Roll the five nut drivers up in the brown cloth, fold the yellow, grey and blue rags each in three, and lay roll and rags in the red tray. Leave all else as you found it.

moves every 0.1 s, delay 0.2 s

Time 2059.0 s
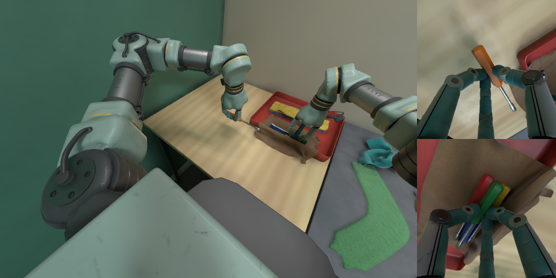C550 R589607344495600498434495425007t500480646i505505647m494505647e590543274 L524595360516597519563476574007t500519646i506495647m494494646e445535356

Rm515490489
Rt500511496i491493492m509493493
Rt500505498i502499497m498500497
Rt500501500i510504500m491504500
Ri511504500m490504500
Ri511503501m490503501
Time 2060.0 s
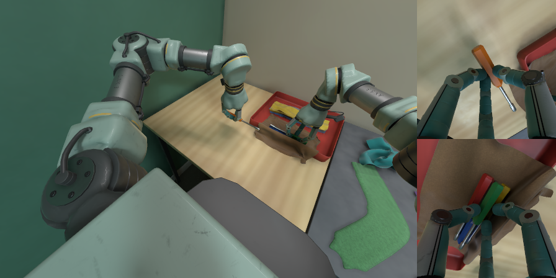C550 R589607344495600498434495425023t500481646i517510647m483509647e590543274 L524595360516597519563476574007t500519646i506495647m494494646e445535356

R500498498m501500500
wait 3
R500495498t500496500i504502500m496502500
R501491498t500493500i506503500m494503500 L501498498
R501487498
R501486497 L502497499
R501486497
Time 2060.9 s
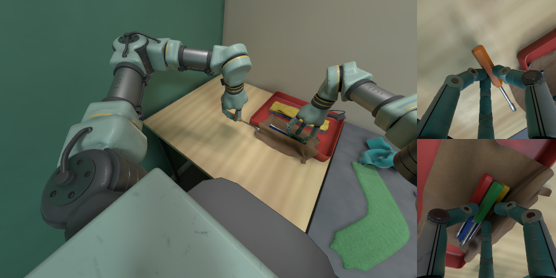C550 R589606344495600498434495425031t500476646i520512646m480512647e590543274 L524595360516597519563476574007t500519646i506495647m494494646e445535356

R502486497 L502497499
R503487497 L503498498499500500500
R505487497501500499500 L506498498
R509488494503500497500 L511498498499500501500
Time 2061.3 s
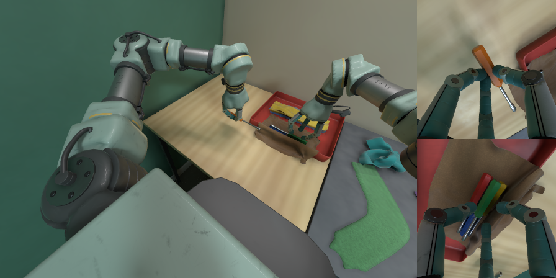C550 R589601344495600498434495425036t500474646i522513647m477513647e590540274 L525595360516597519563476574007t500519646i506495647m494494646e446535357

R515490492506500496500 L517498498499500501500
R519493489507499495500 L523498498498500502500
R522495488508499494500 L526499498497500502500
R523495488508499493500 L527499498497500502500
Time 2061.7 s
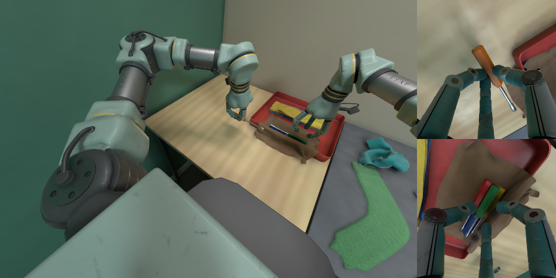C550 R593597342499600502434501425036t500474646i522513647m477513647e594537271 L529595360515597517563477574007t500519646i506495647m494494646e450535357

R522495489508499493500 L526499498497500502500
R522495489508499493500 L526498498498500502500
R521496489508499494500 L526498497498500502500
R520497490507500494500 L526499497497500503500
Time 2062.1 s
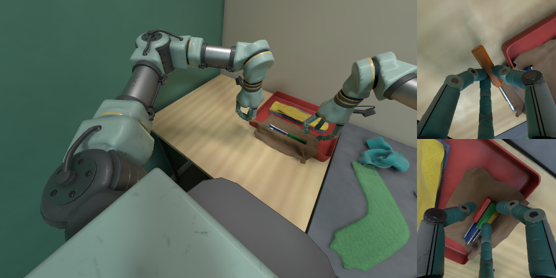C550 R601596339507599512435514425036t500474646i522513647m477513647e603535262 L538595360512598513564483575007t500519646i505495647m494494646e460534357

R518498492506500495500 L526499496496500504500
R513499493505500496500 L526499495495499504500
R510499494504500498500 L526499495494499505500
R508499495504500498500 L526499494494499505500
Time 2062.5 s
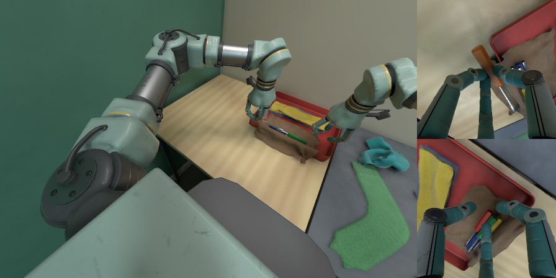C550 R609595337514597520437525426036t500474646i523513647m477513647e610535255 L548595359507599509564488576007t500519646i505495647m494494646e471534356

R508499496504500498500 L526499494494500505500
R508500495 L526499494494500505500
R507500495503500499500 L525499495494499505500
R507499495503500498500 L525499495494499505500
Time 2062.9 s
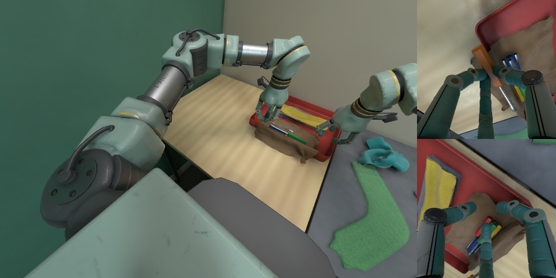C550 R612596335517595525438530428036t500474646i522513647m477513647e613536251 L557595357501600501564499577007t500519646i505495647m494494646e484533353

R507499496504500498500 L525499495494499505500
R507499496504500498500 L525500494494500505500
R507500496503500498500 L524501494495500505500
R506499496502500499500 L519502495496499504500
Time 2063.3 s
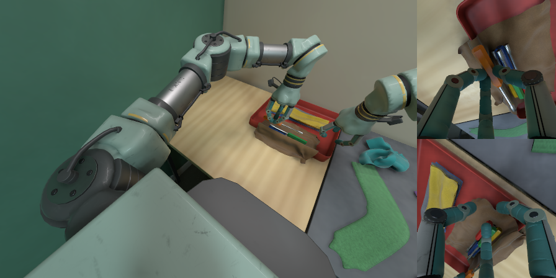C550 R615596334519594529439534429036t500474646i522513647m477513647e616536248 L566595355494600493563509577007t500519646i505495647m494494646e498533347

R503499497502499499500 L514504495497499502500
L507506496
L504508496
L502508497500500500500
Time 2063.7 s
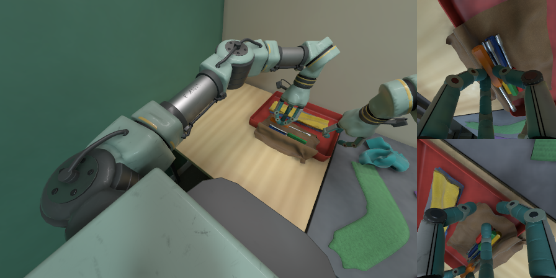C550 R621600341520593532440537429036t500474646i523513647m477513647e622541253 L577601360490599487561516578007t500519646i505495647m494494646e514539346

L502508497
L500505497
L499502498
hold
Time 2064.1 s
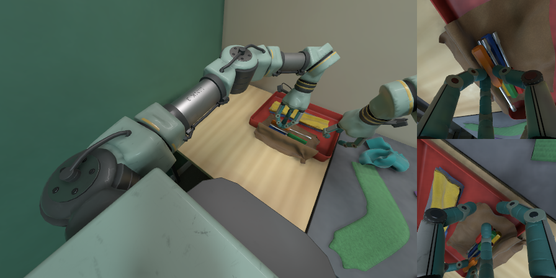C550 R617596333520593532440537430036t500474646i523513647m477513647e618537245 L575600353489599487562517577007t500519646i505495647m494494646e513537338

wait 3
R499499500
R499499501 L497498499
hold
L497498499
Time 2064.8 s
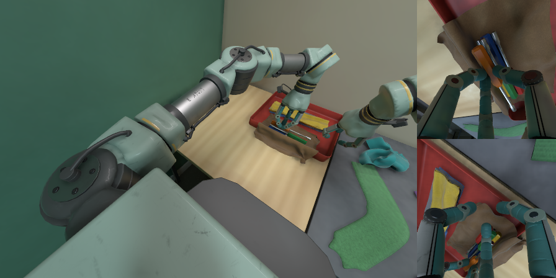C550 R617596333520593532440537429036t500474646i522513647m477513647e618537245 L575601353489599487562517577007t500519646i505495647m494494646e513538339

hold
R499498499 L498499498
hold
L498500498500500501500
L498502498499500501500
L497504498
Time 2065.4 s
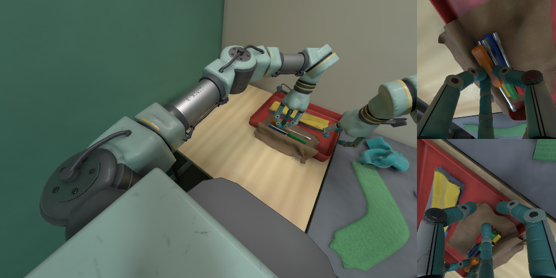C550 R617596334520593532440537429036t500474646i522513647m477513647e617537245 L574600353489599487562517577007t500519646i505495647m494494646e513538339

L497505499499500501500
L497505499499500501500
L497505498499500501500
L497505498499500501500
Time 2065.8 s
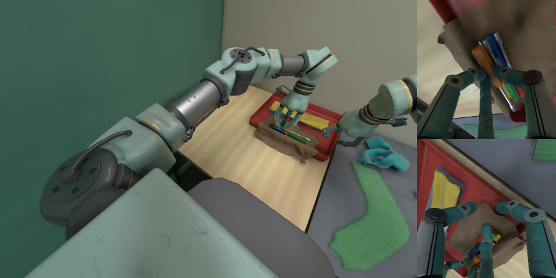C550 R621600341520593532440537429036t500474646i523513647m477513647e622541253 L578606359488598486561518577007t500519646i505495647m494494646e517543345

L497504498
L498504498
L498504498
hold
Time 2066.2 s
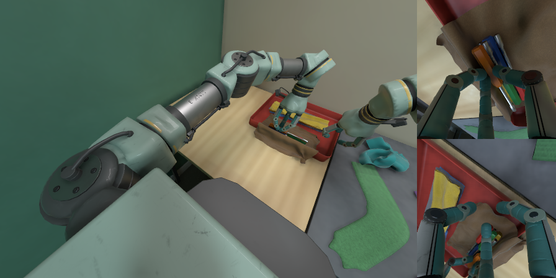C550 R617596334520593532440537429036t500474646i522513647m477513647e617537245 L574604352487598485561520576007t500519646i505495647m494494647e514540338

hold
Lt500490496i487510491m512509491
Lt500494498i492506495m507506495
Lt500495499i494506496m506506496
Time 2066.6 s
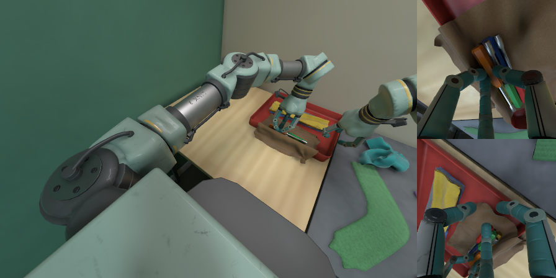C550 R617596334520593532440537429036t500474646i522513647m477513647e617537245 L573605352487598485561520576007t500519646i506495647m494494647e514541338

hold
Lt500495498
hold
Li495505496m505505496
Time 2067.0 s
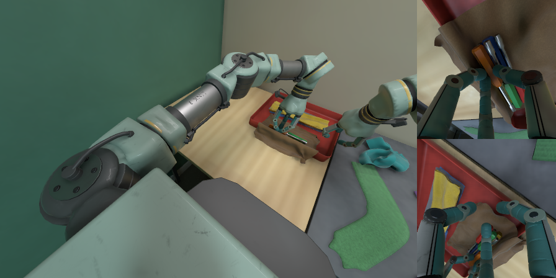C550 R617596334520593532440537429036t500474646i522513647m477513647e617537245 L574605352487598485561520576008t500519646i506495647m494494647e514541338

Lt500497499i501501498m499502498
Lt500499500i508497499m492498499
Li510496500m490497500
Li510497500m490497500
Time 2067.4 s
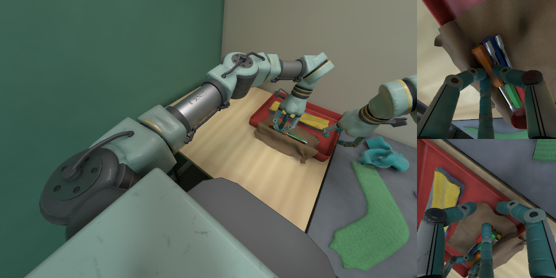C550 R617596334520593532440537429036t500474646i523513647m477513647e617537245 L574605352487598485561520576009t500519646i506494647m493494647e514541338

Lt500500501i509497501m492498501
Li507497501
L498499499i506497501m498499500
Lm500499500
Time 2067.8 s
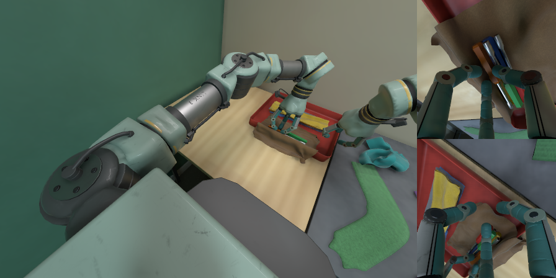C550 R617596334520593532440537429036t500474646i522513647m477513647e617537245 L574605352487598485561520576020t500519646i515492646m484491646e514541338

L499499499t500501500i503497502
Lm501500501
hold
Li501498501m501501500
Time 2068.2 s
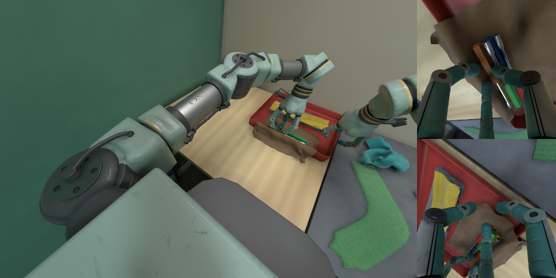C550 R621600341520593532440537429036t500474646i522513647m477513647e622541253 L578609359487598485560520577024t500518647i519491646m482490646e518545344

Li500498501
hold
Li499498501
Li499497501
hold
Lt500501500i499497501
hold
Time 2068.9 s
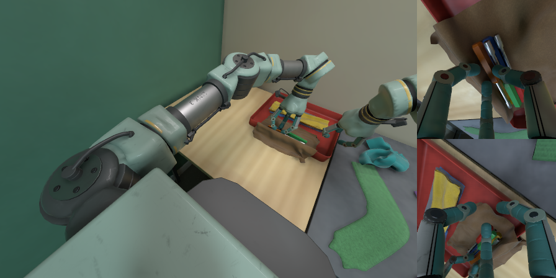C550 R617596334520593532440537429036t500474646i522513647m477513647e617537245 L574605353487598485561520576023t500519647i518491647m483491647e515541338

L498497499t500509500i506493500m494496500
L498494499t500510500i508492500
R499499500 L498490500t500508500i508492500m495497500
R499499501 L498488500t500501500i507494500
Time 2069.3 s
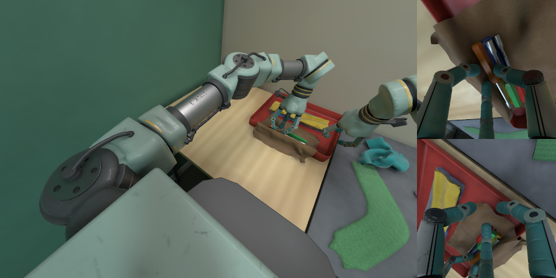C550 R617596334520593532440537429036t500474646i522513647m477513647e617537245 L574605353487598485561520576028t500523647i518489647m481489646e515541338

L498487501t500498500i502500500
R499499502 L498487502i499503500
R499499502500501500500 L499487505501500499500i497504500
R498499504499501501500 L499489508503500497500
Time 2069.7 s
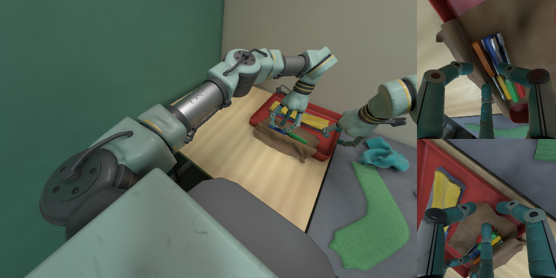C550 R617596334520593532440537430036t500474646i523513647m477513647e617537246 L574601353487598485561520576039t500527647i525484647m478487647e515539337

R498500505 L499492512505500496500
R497501507499501501500 L498495516506499494500
R497501508499501501500 L499497518507499494500
R498501509498501502500 L499497520508499493500
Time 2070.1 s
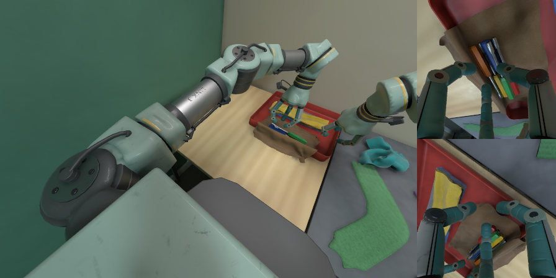C550 R621601343519593531439536429036t500474646i523513647m477513647e621542255 L578602364490599488561515578036t500526647i522487647m478487647e518541344

R498501509 L500498520508499493500
R498502508498501501500 L500498520508499493500
R497502508499501501500 L500499519507499493500
R498502508499501502500 L500499519507499493500
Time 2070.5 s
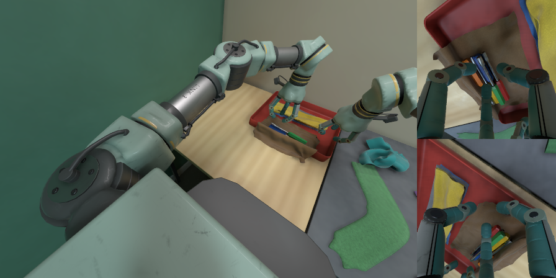C550 R616598339518594528437533430036t500474646i522513647m477513647e613538252 L575598365498600497561503579036t500526647i522487647m478487647e510536341

R499502508499501502500 L500500519507499494500
R498502508 L501501517506499495500
R498502507499502501500 L502503515505499496500
R499503507499502501500 L503504513504499496500
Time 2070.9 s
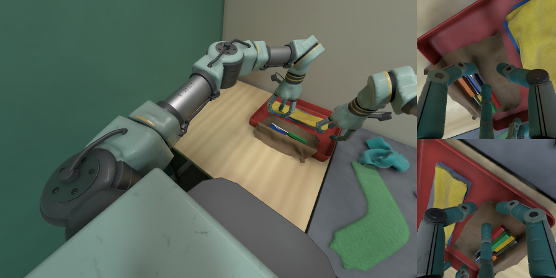C550 R616599343516595527435530430036t500474646i522513647m477513647e610539255 L576598372506600506560491579036t500526647i522487647m478487647e506537344

R500504506498502501500 L504506512504499496500
R499505506499502501500 L504506512503499496500
R499504506499502502500 L503506512503498497500
R499504507499502502500 L503505511503499497500
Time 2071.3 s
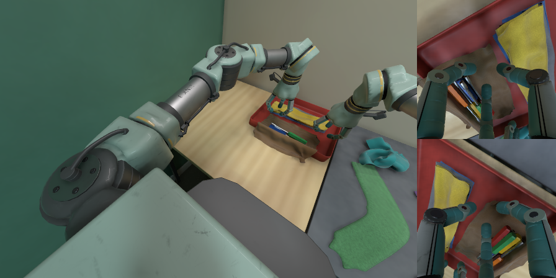C550 R616601345515596524434528431036t500474646i522513647m477513647e607540259 L578600378511599511559485579036t500526647i522487647m478487647e505539344

R499503506 L503505510503499497500
R499503505499501501500 L503505510503499497500
R499502503 L502503507
L501501503
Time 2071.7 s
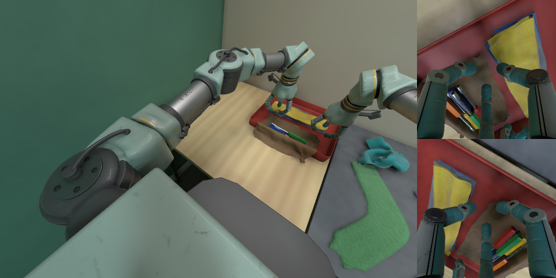C550 R616603348514596523431526432036t500474646i522513647m477513647e603542263 L579602383514598514557480580036t500526647i522487647m478487647e506541344

L499499500501500499500
hold
hold
hold
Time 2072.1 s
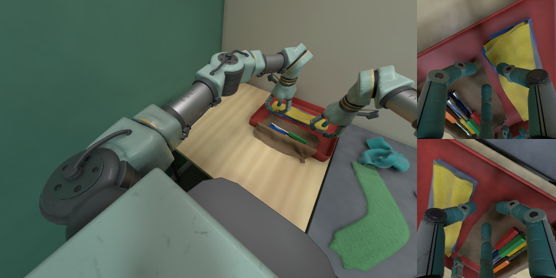C550 R616603349513597522431525432036t500474646i522513647m477513647e601543265 L580603384516597516556478580036t500526647i522487647m478487647e507542343

hold
L499499498
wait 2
R499500498500502499500 L499500497503500498500t500498499i497502499m503502499
R499502499501503497500 L498502497507501496500t500494498i493504497m507504497
R498505499501504496500 L498504496511502493500t500498499i498502499m502501499
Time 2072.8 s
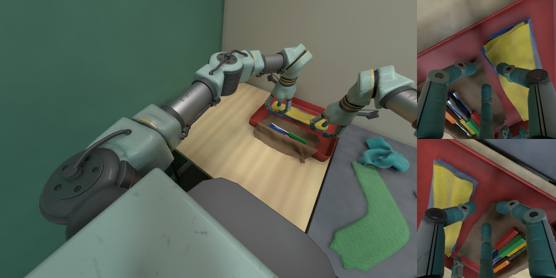C550 R616603349513597522431525432036t500474646i522513647m477513647e601543265 L580603384516597516556477580036t500526647i522487647m478487647e507542344

R497506500502505495500 L498505496513503492500t500501501i502499501m498499501
R497507500502506495500 L499506495514503491500
R497506500502506494500 L499507495514503490500
R497507500501506494500 L499507495514503490500
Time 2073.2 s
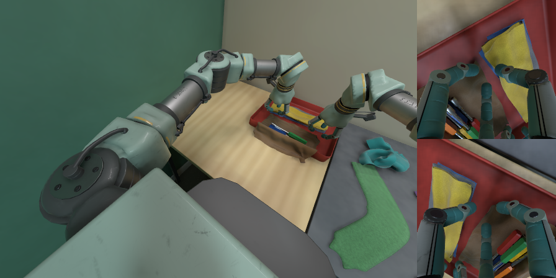C550 R616605349519595523429529436036t500474646i522513647m477513647e602543265 L580605384524593529556463574031t500524646i520489646m480489646e499543348

R497507500501506494500 L499507495514503490500
R498507500501505495500 L500506496512503492500
R499506499501504497500 L500507496508502494500
R499506498 L500506497504501497500
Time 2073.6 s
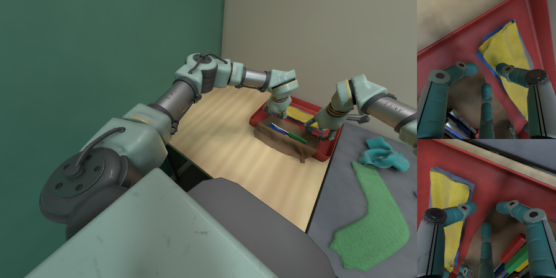C550 R615608350528593522426536442036t500474646i522513647m477513647e601545266 L580608383536583543552444564034t500525647i522488647m478488647e490546352

R499506498 L500506498
R499505498 L500505499501500500500
R500504499 L499504499
hold
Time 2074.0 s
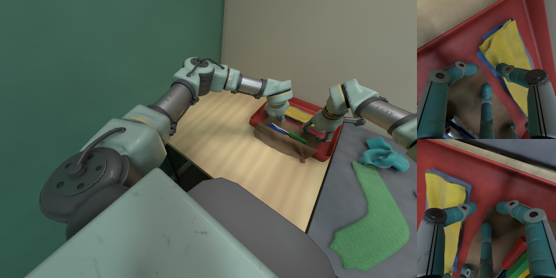C550 R615611350530593522426537444036t500474646i523513647m477513647e600546267 L581611383540579547551438560034t500525647i522488647m478488647e488549353

Rm500501500
L500500499
R500501498
Ri500501500 Lm500498500
Li501498500
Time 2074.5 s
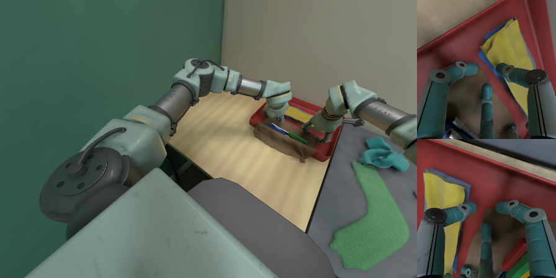C550 R615612350530593522426537445035t500474646i522512646m478512646e600547267 L581611383540579547551438560033t500525647i521489646m478489646e488550353

Ri500502501m499502501
Rt500504500i497500501m503500501 Lt500496500i497500501m503500501
R499501499i496499500m504499500 L500500498t500495500i497501501m504501501
R498501499t500505500i496498500m504498500 L500500497t500495500i496501500
R497501499t500505500i496498500m505498500 L500501497t500495500i495502500m505502500
R497500499t500504500i496498500 L500501497t500495500i495502500m505502500
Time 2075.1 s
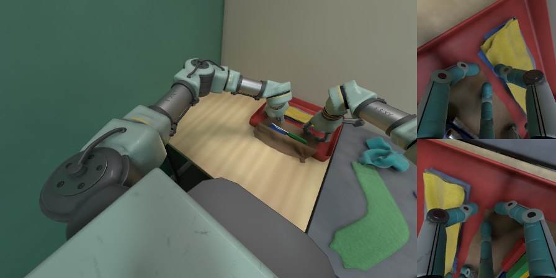C550 R615612350530593522426537445029t500477646i520511646m480511646e600547267 L581611383540579547551438560028t500521647i519490647m480490647e488550353

R497500499t500505500i496499500m504499500 L500501497t500495500m505502500
R497500499t500505500i496499500m504499500 L500500496t500495500i496502500m505502500
R497500499i496498500m504499500 L500500496t500495500i496501500m505502500
R497500498t500505500m504499500 L500500496t500495500i496501500m505502500
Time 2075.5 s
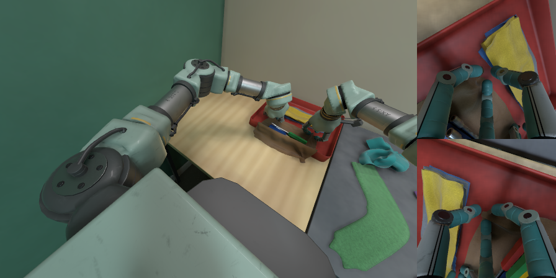C550 R614612351530593522426537444018t500483646i515508646m485508646e600547267 L581612382540579547551438560016t500515647i514493646m486493647e488550353

R497500499t500505500i497499500m504499500 L500500497t500495500i496501500m505502500
R497500499i497499500m503499500 L500500497t500495500i496501500m505502500
R497500499t500505500i497499501m503499501 L500500497t500495500i496501501m505502500
R497500499t500505500i497499501m503499501 L500500497t500495500i496501501m505502500
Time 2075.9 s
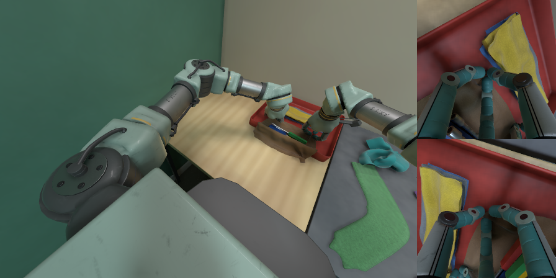C550 R613612351530593522426537444008t500489646i512506646m489506646e599547267 L581612381540579547551438560004t500509647i510495646m491496647e488550353

Rt500505500i496499500m504499500 Lt500494499i495501500m506502499
Rt500505500i495499500m505498500 L500500498t500493499i494502499m507503499
Rt500507499i494498500m505498500 Li493502499
Rt500502499m501500500 Lt500493498i492503499
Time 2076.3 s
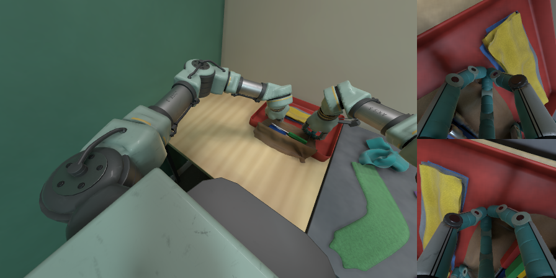C550 R612612351530593522426537445003t500492648i510504647m491505647e599547268 L581612381540578547551438560000t500507648i509497648m493497648e488550353

Rt500506497i494498497m505497497 Lt500493497i494501497m506502497
Rt500512494i488494493m512494493 Lt500488495i489504494m512505494
Rt500516492i483491489m519490489 Lt500484491i483508489m518509489
Rt500517490i481490487m520489487 Lt500480489i478511486m523512485
Lt500481489i479510486
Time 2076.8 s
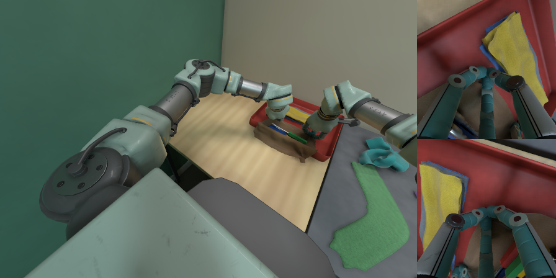C550 R612612351530593522426537445000t500494648i508503648m491504648e599547268 L581612381540578547551438560000t500507650i508497649m493497649e489550353

Rm520489487 Lm522512485
Rt500516491
hold
R500501498
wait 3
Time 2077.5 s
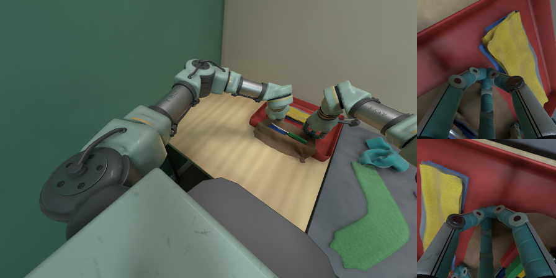C550 R612612351530593522426537445000t500495648i508502647m492504648e599547268 L581612381540578547551438560000t500506649i506497648m494497649e489550353

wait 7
R500499498 L499499499
R499497498 L499497499
R499495498 L498495499
R499493498 L498493499
R499492497 L499492498
R499492497 L499491497
R499492497 L499492497
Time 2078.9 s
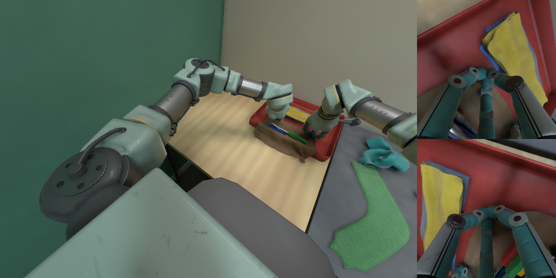C550 R612611351530593522426537444000t500495647i508502647m492505648e599546267 L580611380540579547551438560000t500505649i506497648m494497649e488549353

R499492498 L499492498
R499493498 L500493499
R499494498 L500494499
Lt500499498i498501499m502501498
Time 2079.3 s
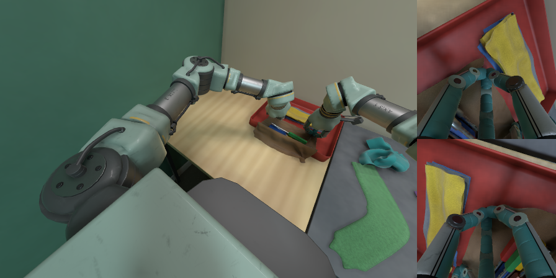C550 R612609350530593522426537444000t500495647i508502647m492505648e600544267 L580609380540579547551438560000t500505649i506497648m494497649e487548353

L499497498
Lt500499498i498500499m502501498
Lt500498498
Lt500497497i496501497m504502497
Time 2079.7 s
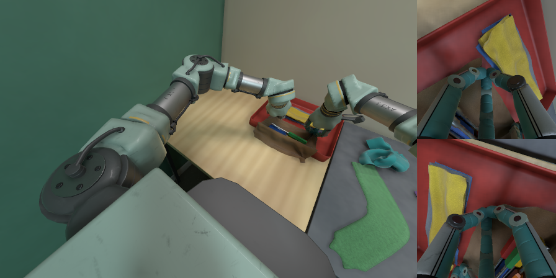C550 R612608350530593522426537444000t500495647i508502647m492505648e600544267 L580608380540579547551438560000t500507649i507496648m493496649e487547353

Lt500496497i495502497m505503496
Lt500494497i493503496m507503496
L501498499m507504496
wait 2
R500498499
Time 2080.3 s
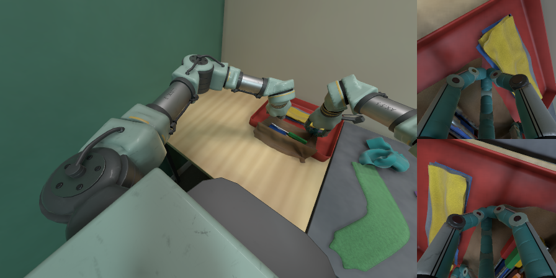C550 R612608350530593522426537444000t500495647i508502647m492505648e600544267 L580608380540579547551438560000t500507647i506496647m493496648e487547353

hold
Lm507503497
hold
hold
Lt500495497
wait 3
Lt500496498
Li494502497
